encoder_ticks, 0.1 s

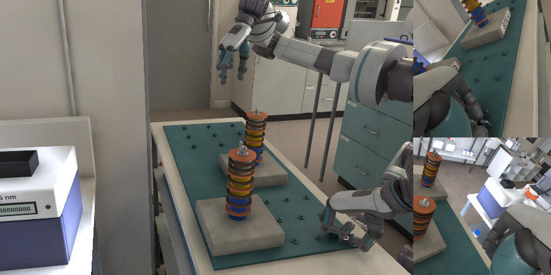R joints 35 94 30 122 92 -79 28, 591 -435 262, 0 0 -100, 99 13 0, 43, tips 21 14 153, 22 101 155, 8 54 92. L joints 122 49 -88 104 105 -54 -30, 726 85 6, 1 -3 -100, -20 98 -3, 2, tips 24 -41 133, 27 -73 135, 9 -54 90. Torso joints 271. Camera 1363 349 506, -60 -70 -39, -77 64 3
2448,3120,2390,3435,3094,1153,2366,43,21,14,153,22,101,155,8,54,92,3437,2608,1045,3232,3242,1431,1709,2,24,-41,133,27,-73,135,9,-54,90,271

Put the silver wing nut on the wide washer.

2448,3120,2390,3435,3094,1153,2366,43,21,14,153,22,101,155,8,54,92,3438,2609,1047,3233,3243,1428,1708,0,24,-43,132,27,-70,134,9,-54,86,271
